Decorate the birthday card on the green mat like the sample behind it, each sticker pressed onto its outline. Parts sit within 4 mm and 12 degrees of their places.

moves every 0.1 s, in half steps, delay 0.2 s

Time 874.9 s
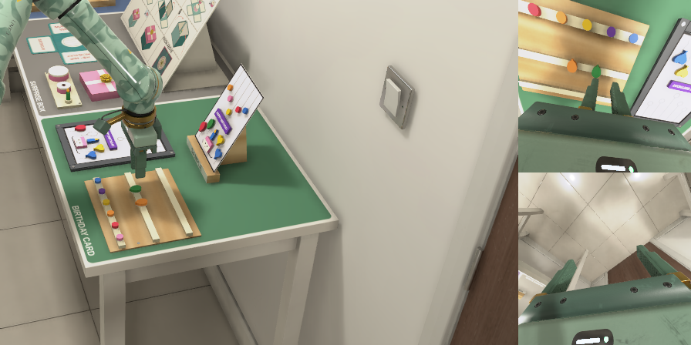C537 R485727376500600499514500599110e421699355 L464770599500600501461500592023e409667607

hold
hold
L500498500
L496506498500502500506
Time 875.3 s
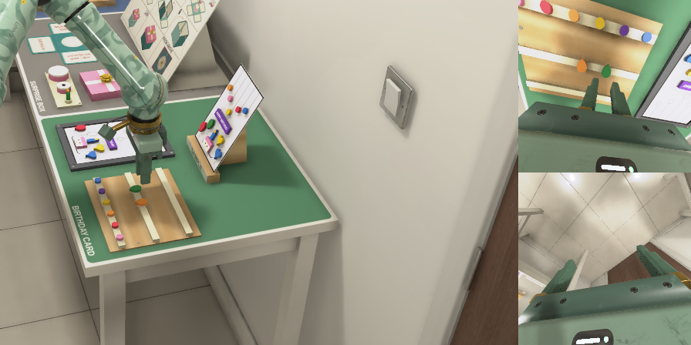C537 R485727376500600500514500599110e421699355 L466770597500600500461500592023e412669608

L489518496
L486526496
L489526496
L493520498
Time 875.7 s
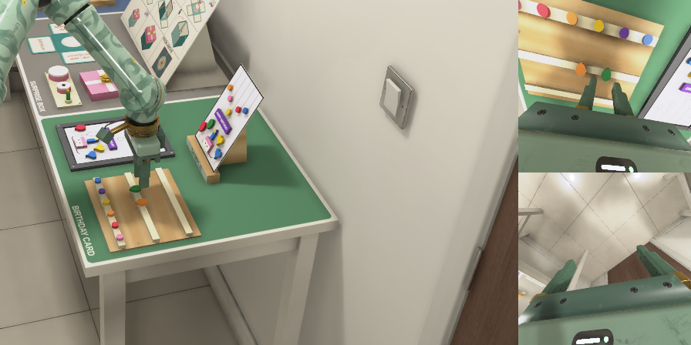C537 R485727376500600500514500599110e421699355 L465773597500600500462500593029e412669608

L496514498
L497508500
hold
hold
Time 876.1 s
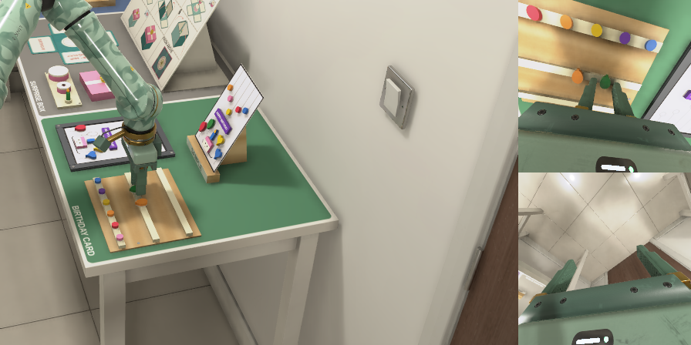C537 R485727376500600500514500599110e421699355 L464777596500600500462500592029e413672609

hold
L500498500500500500484
hold
hold
hold
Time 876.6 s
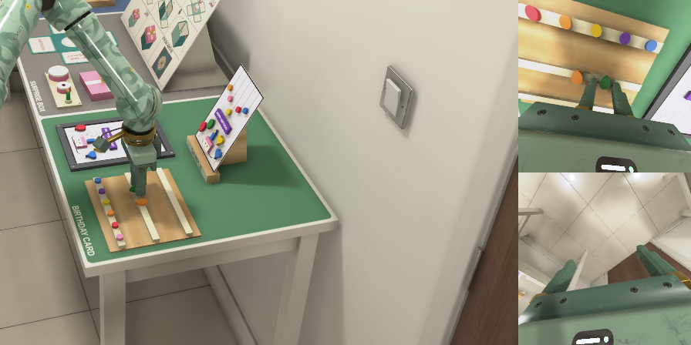C537 R485727376500600500514500599110e421699355 L464777596500600500462500592017e413672609

L500492500500500500495
L500480500
L492470509
L482468525
L469474547
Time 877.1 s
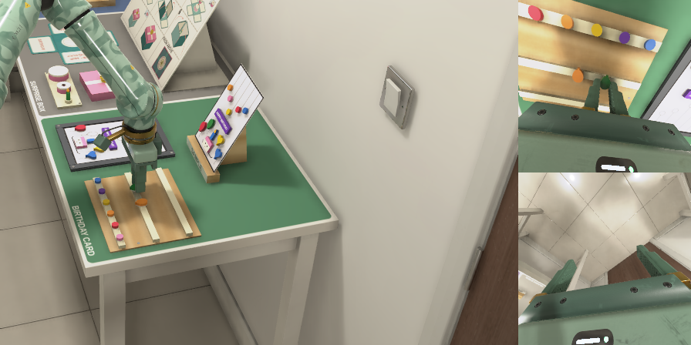C537 R485727376500600500514500599110e421699355 L464775596500600500462500592017e413671608

L457482570
L449490582
L448496584
L448502584
